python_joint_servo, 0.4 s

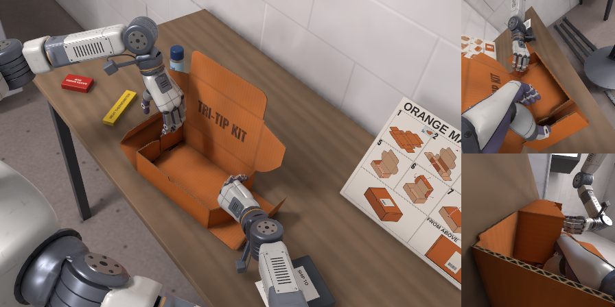R joints 46 69 -72 109 156 -11 -153, 556 -205 868, 84 22 -50, -13 97 19, 0, tips 9 42 122, 21 53 125, 5 54 124, -13 54 122, -28 50 109. L joints 82 24 -70 83 95 -89 -40, 547 49 980, 4 25 -97, 15 96 25, 59, tips 15 -9 124, 21 -83 126, 4 -83 126, -12 -84 121, -27 -86 109. Torso joints 645. Base. Camera -109 -531 1798, 60 33 -73, 54 -84 7
right.servo_j([0.808, 1.206, -1.250, 1.910, 2.724, -0.186, -2.667])
right.gripper.move(0.000)
right.move_thumb(0.009, 0.042, 0.122)
right.move_index(0.021, 0.053, 0.125)
right.move_middle(0.005, 0.054, 0.124)
right.move_ring(-0.013, 0.054, 0.122)
right.move_little(-0.028, 0.050, 0.109)
left.servo_j([1.433, 0.416, -1.213, 1.454, 1.662, -1.551, -0.701])
left.gripper.move(0.059)
left.move_thumb(0.015, -0.009, 0.124)
left.move_index(0.021, -0.083, 0.126)
left.move_middle(0.004, -0.083, 0.126)
left.move_ring(-0.012, -0.084, 0.121)
left.move_little(-0.027, -0.086, 0.109)
torso.move(0.645)
base.move(0.000, 0.000, 0.000)

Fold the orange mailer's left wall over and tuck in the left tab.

right.servo_j([0.700, 1.172, -1.157, 1.882, 2.742, -0.200, -2.766])
right.move_thumb(0.020, 0.080, 0.099)
right.move_index(0.019, 0.029, 0.113)
right.move_middle(0.005, 0.042, 0.118)
right.move_ring(-0.012, 0.047, 0.119)
right.move_little(-0.028, 0.049, 0.109)
left.servo_j([1.193, 0.628, -0.972, 1.449, 1.976, -1.385, -0.998])
left.gripper.move(0.057)
left.move_thumb(0.015, -0.010, 0.124)
left.move_middle(0.004, -0.082, 0.126)
left.move_ring(-0.012, -0.083, 0.121)
left.move_little(-0.028, -0.086, 0.109)
torso.move(0.644)
